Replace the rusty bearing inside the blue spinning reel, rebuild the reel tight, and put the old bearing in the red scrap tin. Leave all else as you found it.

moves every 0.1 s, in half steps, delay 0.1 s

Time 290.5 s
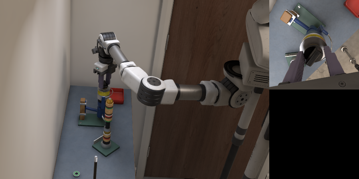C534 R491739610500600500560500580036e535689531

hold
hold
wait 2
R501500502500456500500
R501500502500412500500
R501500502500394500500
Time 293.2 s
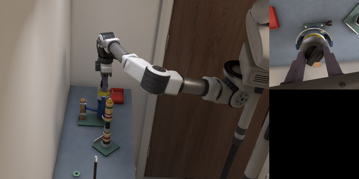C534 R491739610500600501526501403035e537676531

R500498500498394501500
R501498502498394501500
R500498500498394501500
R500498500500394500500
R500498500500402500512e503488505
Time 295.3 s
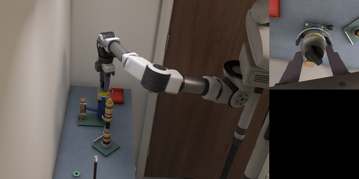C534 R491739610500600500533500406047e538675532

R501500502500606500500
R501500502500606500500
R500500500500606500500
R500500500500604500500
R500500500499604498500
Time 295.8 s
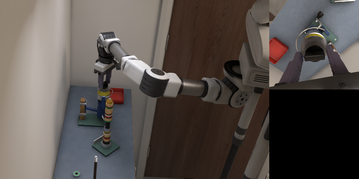C534 R491739610499600500440500420047e537680531

R500500500499606498500
R500500500502606499500
R502500499500606500500
R500502500500604500500
R501500502500604500500
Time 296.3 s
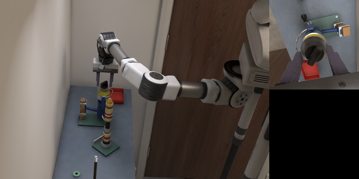C534 R491739610500600500400500506047e536683531

R500500500500606500500
R500500500499606498500
R500500500499604498500
R500500500500606500500
R500500500500606500500
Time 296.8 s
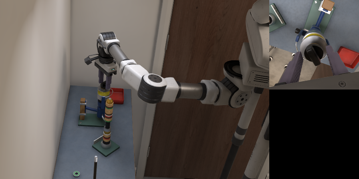C534 R491739610500600500448500586047e536686531

R500500500500606500500
R500500500500604500500
R500500500499604498500
R500500500499598498460e498516501
R501500502500566500460
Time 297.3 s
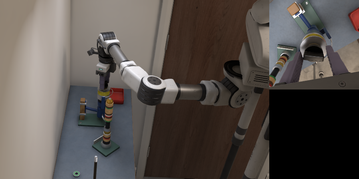C534 R491739610500600500542500591047e535688531

R500500500500528500460
R500500500500508500500
hold
R501502502500500500464
hold
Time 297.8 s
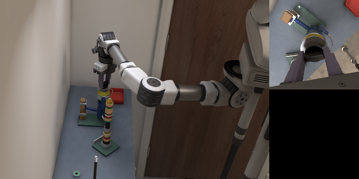C534 R491739610500600500560501580035e535690531

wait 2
R501502502500456500500
R501500502500414500500
R501500502500396500500
R501502502500394500500
R501500502501394502500
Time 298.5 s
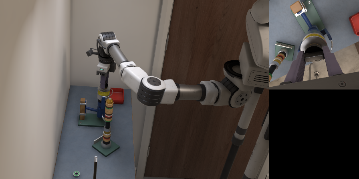C534 R491739610500600500515500599035e535689531

R501500502501396502500
R501500502500396500500
R501502502500394500500
R501500502499394503500
R501500502498396501500
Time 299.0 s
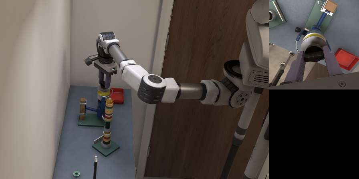C534 R491739610500600500427500568035e536686531

R501500502498396501500
R501500502499396503500
R501500502498396501500
R501500502498396501500
R501500502498396501500
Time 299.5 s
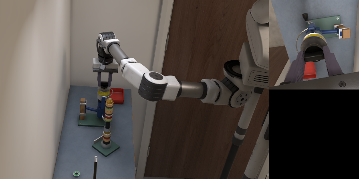C534 R491739610500600500402501479035e536683531

R501500502498396501500
R501500502498394501500
R501500502498394501500
R501500502498396501500
R501500502498396501500
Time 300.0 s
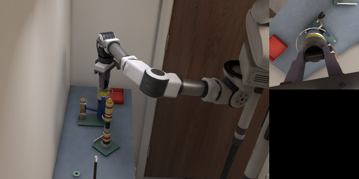C534 R491739610500600501463501407035e537679531

R501500502498396501500
R500498500497402499500
R500496500497438499500
R500494500500478500500
hold
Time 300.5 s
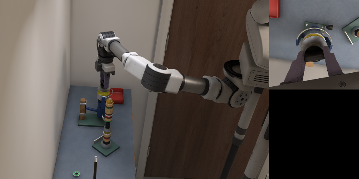C534 R491738610500600500544500410035e538675532

hold
hold
R500482500
R501462502500502500500
R503444507500516500500e503484507
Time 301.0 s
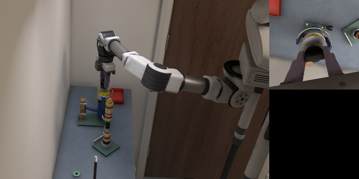C534 R491736610500600500545500411035e538674532

R508440516500534500500
R512460525500556500500
R517484532500572500500
R519508535500580500500
R520522537500582500500
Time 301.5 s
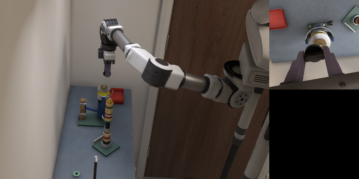C534 R494725615500600500508500400035e538671535

R520534537500582500500
R520540537500582500500
R520550537500582500500
R520560537500582500500
R522572536500582500500
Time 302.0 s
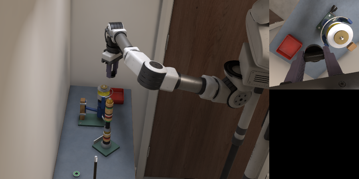C534 R499734625500600500436500423035e534679541

R521584534502582499500
R518598533502576499500
R517610530500566500500
R512616521500548500500
R508616512500530500500
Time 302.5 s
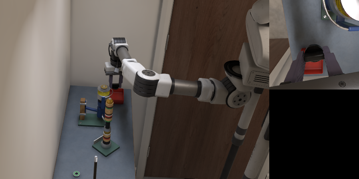C534 R504759634500600500401500483035e531693547

R503610505500514500500
R501598502
R500570500
R500540500
R499516498
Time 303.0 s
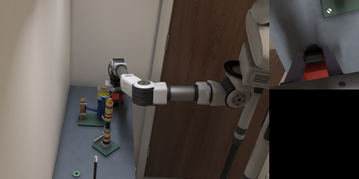C534 R505786635500600500400500497035e531706551

R502504499
hold
hold
R498512501
R498526501
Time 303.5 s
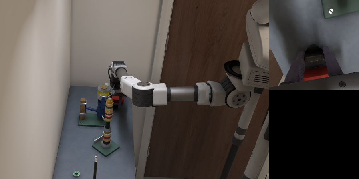C534 R505788635500600500400500497035e531707551

R500526500
R499518498500500500512
R500510500
hold
hold
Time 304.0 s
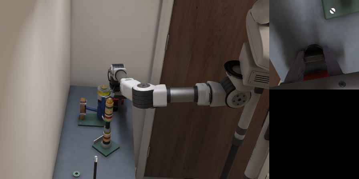C534 R505792635500600500400500497035e531710552

hold
hold
R497484499500500500500
R497460499
R499426498500504500497e497468490
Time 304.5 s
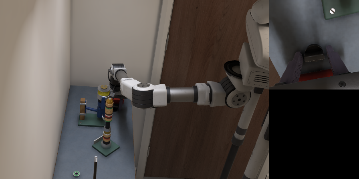C534 R505790635500600500400500497047e531709551

R497400495500510500497
R490388485500526500500
R486384476500544500500
R481384465499558498500
R479386461499570498500
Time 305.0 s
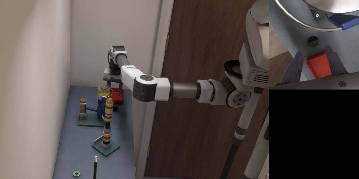C534 R503762631499600500402499521044e531696546

R475394457500578500500
R473400453500582500500
R473410453499584498500
R473422453499584498500
R473442453500584500500
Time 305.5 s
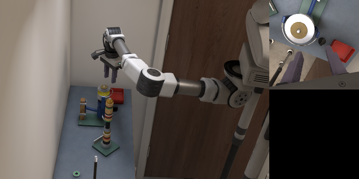C534 R496735619500600500442500582044e534684537

R476460454500580500500
R481496465498564501500
R487526477498544501500
R492538488500522500500
R497532495500508500500
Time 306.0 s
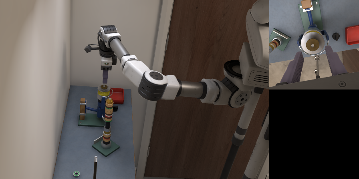C534 R491732610500600500496500600044e536683532

R500518500
R501506502
hold
hold
R500512500
R500526500
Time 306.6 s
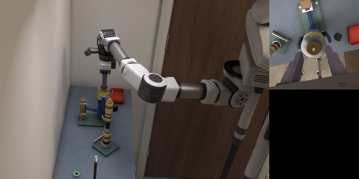C534 R491735610500600500497500600044e536685531

R500528500
R500522500
R500512500
hold
hold
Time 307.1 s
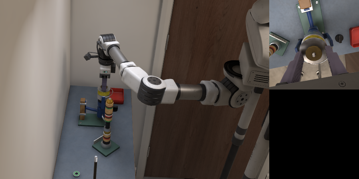C534 R491741610500600500497500600044e535688530

R500500500500500500460
R500500500500500500460
R500500500500500500460
hold
R500500500500500500469
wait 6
R500474500
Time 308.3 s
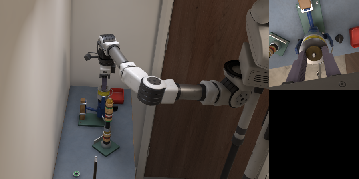C534 R491741610500600500497500600031e535688530

R503450501
R513450509
R528470522
R548508539e495506513
R565546551e491526518
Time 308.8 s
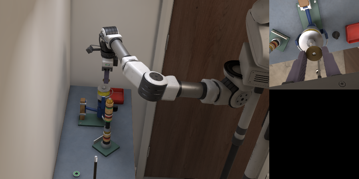C534 R494732612499600500497500600031e536683531

R569576555
R568590554
R561600548
R554606543
R543612533
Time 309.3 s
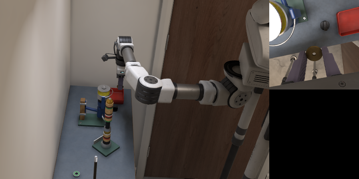C534 R511752625499600500497500600031e533693537

R530618521
R516616510
R506606504
R500576500
R499544498
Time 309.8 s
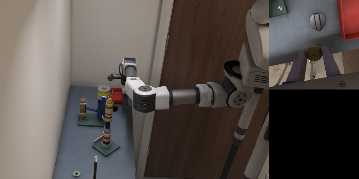C534 R518782631500600500497500600031e532708542

R499518498
R500506500
hold
hold
R502510499
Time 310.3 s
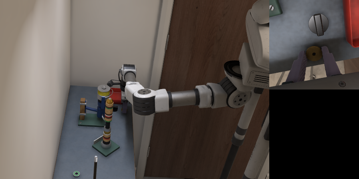C534 R518788631500600500497500600031e532711543

R502522499
R500522500
R498512501500500500514
R500504500
hold
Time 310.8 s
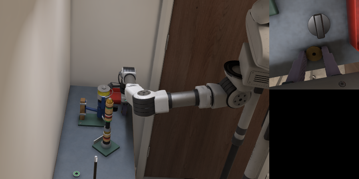C534 R518792631500600500497500600031e533712543

hold
hold
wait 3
R500482500500500500528e500498500
R500458500
R498426501
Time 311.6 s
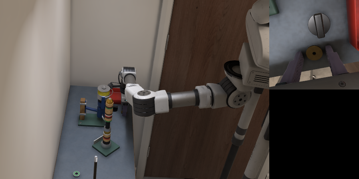C534 R518791631500600500497500600045e533712543

R497400499
R495386498
R493384495
R486386489
R476388483
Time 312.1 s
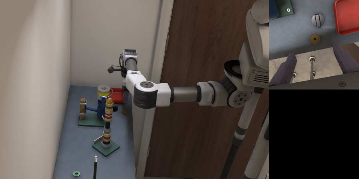C534 R517765630499600500497500600073e532699540

R465392473e506456486
R453400463e508462480
R439418452
R426438443
R421470438
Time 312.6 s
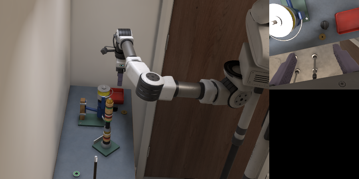C534 R506737622500600500497500600073e534686535

R425496441
R450516460
R478524482
R494526496
R499522498
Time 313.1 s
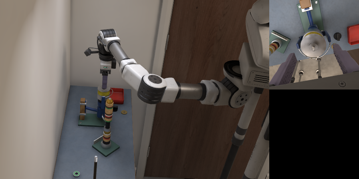C534 R491736610500600500497500600073e535687531

R500514500
hold
R501500502
hold
R500502500
R500512500
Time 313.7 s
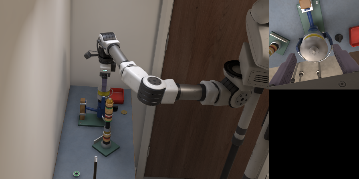C534 R491739610500600500497500600073e535688530

R500524500
R500526500
R500522500
R500512500
hold
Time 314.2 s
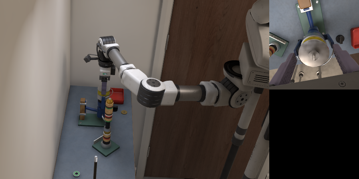C534 R491744610500600500497500600073e535691530

hold
R501500502500500500460
R501500502500500500460
R500500500500500500460
hold
R500500500500500500460
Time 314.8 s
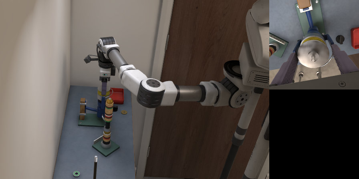C534 R491745610500600500497500600060e535691530

R500500500500500500490
R500500500500500500490
R500500500500500500490
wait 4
R500478500
R500452500
R500430500
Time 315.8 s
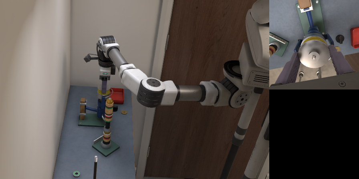C534 R491742610500600500497500600057e535690530

R500420500
R498414501
R498412496
R496410482
R490410461500498500500
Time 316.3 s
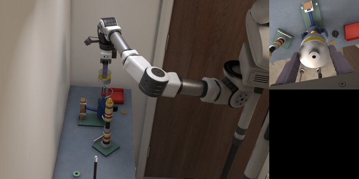C534 R491720609500600500497500600057e536680532

R482424431
R478444408
R475468392
R474490386
R475514388e531492440
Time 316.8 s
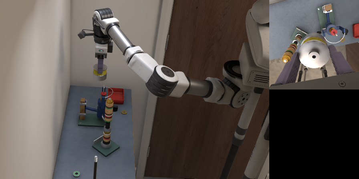C534 R485704587500600500497500600057e542672523

R475534392e532498442
R478552400e527518445
R480568408
R482584422
R486594434
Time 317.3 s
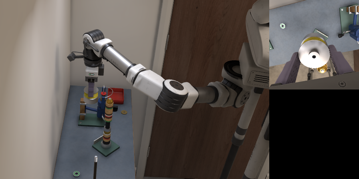C534 R479717560500600500497500600057e550676507

R488602448
R491608458
R494612470
R496614478
R498614487
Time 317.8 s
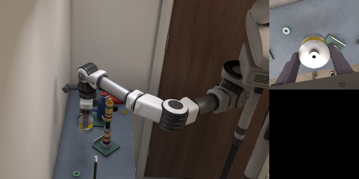C534 R476746548500600500496500600057e552690499

R499614494
R499608498500502500500
R500596500
R501566502500500500500
R502536499
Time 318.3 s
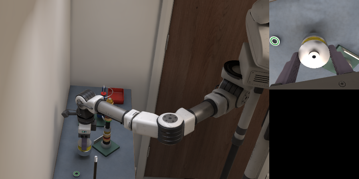C534 R476775547500600500497500600057e552705499

R502514499
hold
hold
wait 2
R498510501
R498520501
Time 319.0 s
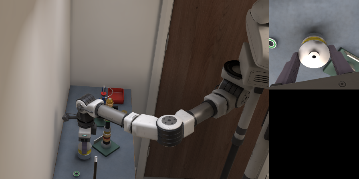C534 R476778547500600500497500600057e552707499

R500520500
R500512500500500500517
hold
hold
R500500500
